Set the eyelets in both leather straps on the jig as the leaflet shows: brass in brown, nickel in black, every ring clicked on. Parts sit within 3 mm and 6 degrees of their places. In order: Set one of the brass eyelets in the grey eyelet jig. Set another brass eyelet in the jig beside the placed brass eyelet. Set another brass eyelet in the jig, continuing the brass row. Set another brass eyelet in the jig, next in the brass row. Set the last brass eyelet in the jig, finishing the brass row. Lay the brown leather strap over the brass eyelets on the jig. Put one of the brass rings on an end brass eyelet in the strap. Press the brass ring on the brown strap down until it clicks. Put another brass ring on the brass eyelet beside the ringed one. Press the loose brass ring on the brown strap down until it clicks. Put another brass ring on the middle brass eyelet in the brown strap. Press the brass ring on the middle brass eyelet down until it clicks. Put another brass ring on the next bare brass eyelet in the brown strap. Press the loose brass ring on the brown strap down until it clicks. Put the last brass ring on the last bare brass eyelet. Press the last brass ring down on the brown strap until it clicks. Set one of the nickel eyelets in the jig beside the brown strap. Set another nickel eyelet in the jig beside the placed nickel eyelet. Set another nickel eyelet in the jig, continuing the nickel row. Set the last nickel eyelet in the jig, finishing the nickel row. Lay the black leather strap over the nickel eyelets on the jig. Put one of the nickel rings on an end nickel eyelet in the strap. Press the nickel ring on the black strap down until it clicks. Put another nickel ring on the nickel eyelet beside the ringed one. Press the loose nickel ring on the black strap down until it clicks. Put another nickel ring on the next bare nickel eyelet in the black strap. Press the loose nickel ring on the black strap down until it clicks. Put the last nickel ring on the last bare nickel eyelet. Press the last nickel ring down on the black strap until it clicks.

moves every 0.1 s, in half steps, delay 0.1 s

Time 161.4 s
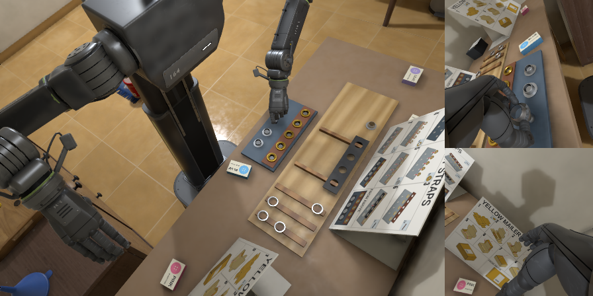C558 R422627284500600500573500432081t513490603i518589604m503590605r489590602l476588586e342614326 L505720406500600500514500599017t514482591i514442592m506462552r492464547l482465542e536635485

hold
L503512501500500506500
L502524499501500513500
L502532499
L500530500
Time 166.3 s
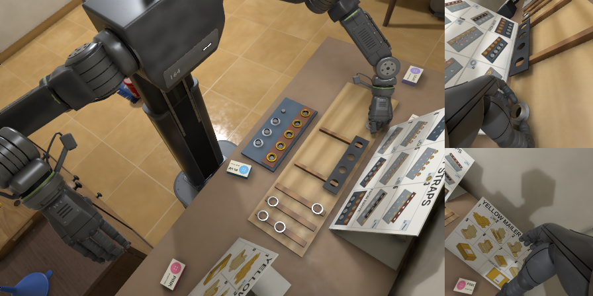C558 R422627284500600500573500432081t513490603i518589604m503590605r489590602l476588586e342615326 L585729392500600500514500599021t513484590i514438591m506464563r492466555l482467550e547641456

Li500504501
L499502503t501498500i501504501
Lt501496500i501504501
L500502504t500499500i500501500
Lt500496499i500503499m500500498r500500499l500500499
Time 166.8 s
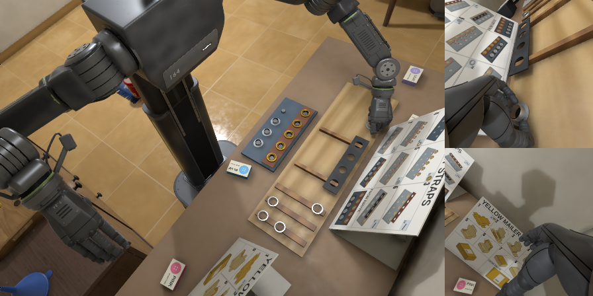C558 R422627284500600500573500432081t513490603i518589604m503590605r489590602l476588586e342615326 L585729392500600499514501599018t514483590i514441591m506464563r492466555l482467550e547642455

L498500505m500500497r500500498l500500498
L500494504t500496499i501505499
L499484503m500500497r500500497l500500498
L499468503t500496499i501506499m500500497
L496452501t500495499i501506498r500500498l500499498
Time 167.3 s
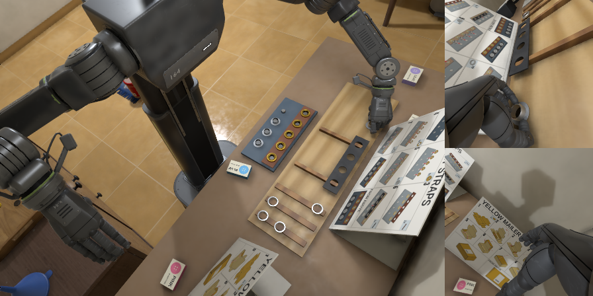C558 R422627284500600500573500432081t513490603i518589604m503590605r489590602l476588586e342615326 L585729393500600500514500599017t514482591i514440592m506464560r492466553l482467548e547641456

L487432505500492500500t500494498i501508497m500500497r500500498
L472420511500482500500t500493498r500500498l501499498
L438424523502472499500e505416580
L404440534500466500500m500500498r500500498l500499498
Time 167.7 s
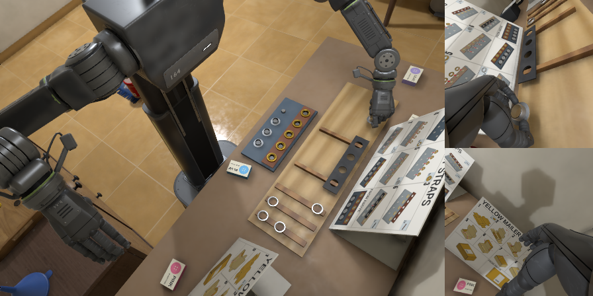C558 R422627284500600500573500432081t513490603i518589604m503590605r489590602l476588586e342615327 L583719393501600500510500599017t514482591i514441592m506463556r492466551l482466546e549634463

L383464540498466501500
L378480538497468503500
L377490536497470503500m500499498r499499499l500499499e464488569
L373498538497468503500e454508571
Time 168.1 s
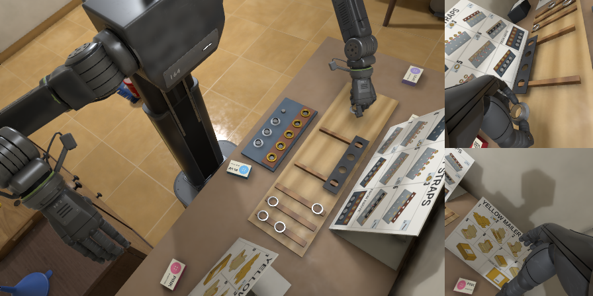C558 R422627284500600500573500432081t513490603i518589604m503590605r489590602l476588586e342615326 L568712399502600501491499600017t513482591i514441592m506463554r492466549l482465544e547621476

L370500541498464501500
L365500545497460499500
L361502546497460499500i501508497r500499499
L359506545497460499500
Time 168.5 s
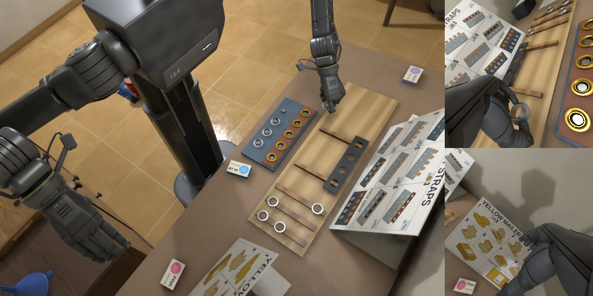C558 R422627284500600500573500432081t513490603i518589604m503590605r489590602l476588586e342615326 L546712406500600502472498596017t513482591i514441592m506462553r491465548l482465543e540622487

L363510544497460499500
L378520538496462500500
L397530533496468501500
L428540523498474501500
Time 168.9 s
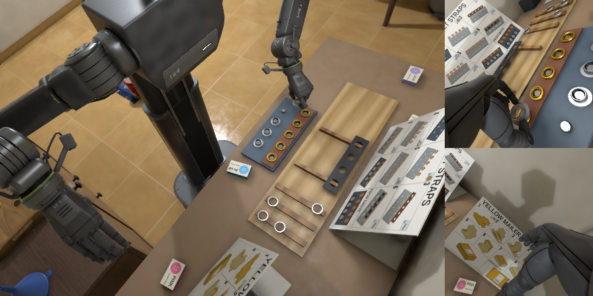C558 R422627284500600500573500432081t513490603i518589604m503590605r489590602l476588586e342615326 L524714414501600501451499587017t513482591i514441592m506462553r491465547l482465543e536626491

L458542514500482500500
L481532507500488500500
L493518505e501514491
hold
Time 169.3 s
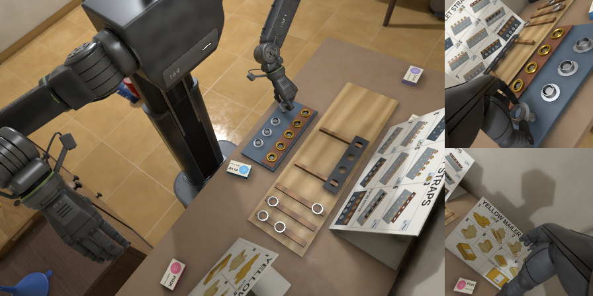C558 R422627284500600500573500432081t513490603i518589604m503590605r489590602l476588586e342615326 L514720417500600500441500581017t513482591i514441592m506462553r491465547l482465543e532635490

hold
hold
hold
L499510498
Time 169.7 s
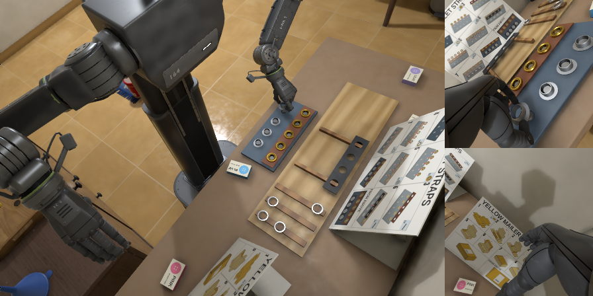C558 R422627284500600500573500432081t513490603i518589604m503590605r489590602l476588586e342615326 L514721417500600500440500580017t513482591i514441592m506462553r491465547l482465543e533635490

L500520496
L500528496
L499530498
L500526500
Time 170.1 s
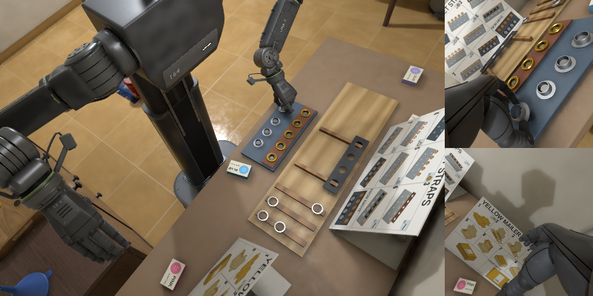C558 R422627284500600500573500432081t513490603i518589604m503590605r489590602l476588586e342615326 L514724416500600500440500580017t513482591i514441592m506462553r491465547l482465543e533637489

L498520501t500494498i501506498
L501512502t500498499i500502499
L501506502t500501500i500499500
Lt500502500
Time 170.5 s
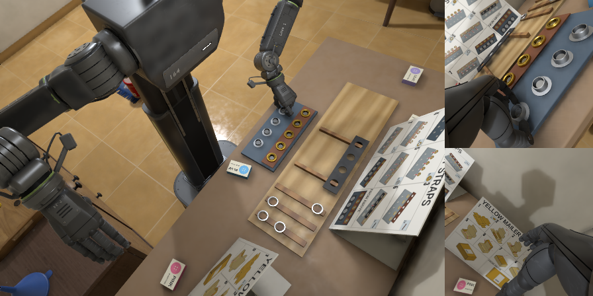C558 R422627284500600500573500432081t513490603i518589604m503590605r489590602l476588586e342615326 L514727416500600500440500580017t513482591i514441592m506462553r491465547l482465543e532639488

Lt500503500i500498500
Lt499506500i499494500m500501503r500501502l500501501
Li499494500m500500505r500501505l500502504
Lt500503500m500500506r500501505l500501503
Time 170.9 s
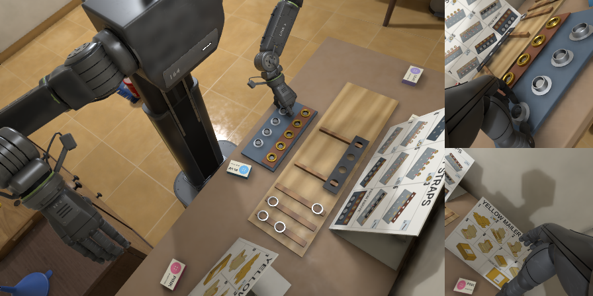C558 R422627284500600500573500432081t513490603i518589604m503590605r489590602l476588586e342615326 L514728416500600500440500580023t513486591i513437592m506463554r492465548l482465543e532639488

Lm500500505r500500503l501501505
Lm500500505r500500502
Lr500500502l501501502
Ll500500501
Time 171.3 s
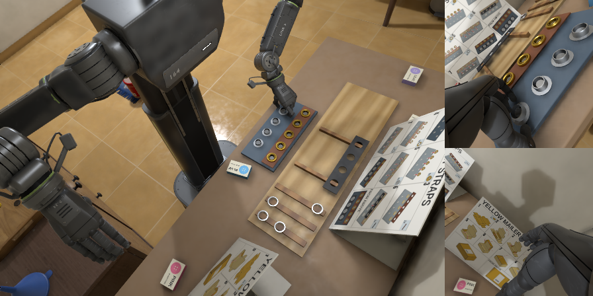C558 R422627284500600500573500432081t513490603i518589604m503590605r489590602l476588586e342615326 L514728416500600500440500580027t513488591i513434592m506463561r492466553l482467549e532639488

Lr500500502l500500501
Ll500500501
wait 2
L498484501
L500466500t500502500i500497500
L504440494500496500500t499505503i499494503
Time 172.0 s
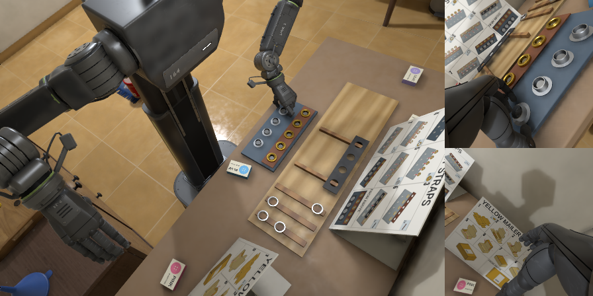C558 R422627284500600500573500432081t513490603i518589604m503590605r489590602l476588586e342615326 L514727416500600500440500580027t513488591i513434592m506463562r492466555l482467550e532639488

L514424482500494500500
L535424452500490500500t500504502i500497502
L556436421500488500500t500502500
L574458395500488500500
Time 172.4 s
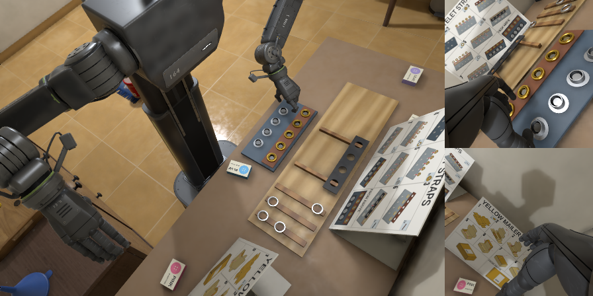C558 R422627284500600500573500432081t513490603i518589604m503590605r489590602l476588586e342615326 L518715412500600500437500578035t513493594i512428594m506463562r492466555l482467550e534634489

L584476383500488500500e531540428
L588488377500486500500
L590496376498486501500
L590500376498486501500
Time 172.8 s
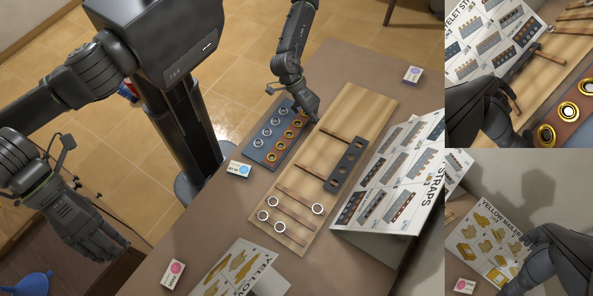C558 R422627284500600500573500432081t513490603i518589604m503590605r489590602l476588586e342615326 L531711392500600501431499573035t513494593i513428594m506463562r492466555l482467550e538640479

L588502377499486498500
L587506379499486498500e518536390
L584510383499486498500
L575516394499488498500
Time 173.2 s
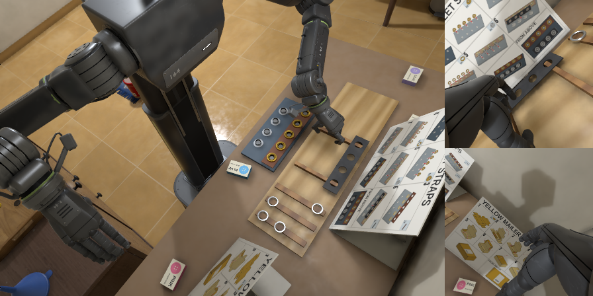C558 R422627284500600500573500432081t513490603i518589604m503590605r489590602l476588586e342615326 L546712372500600501426499567035t513494593i513428594m506463562r492466555l482467550e541648462

L563522412499490498500
L546532440497492499500
L528538466497494499500
L514530486
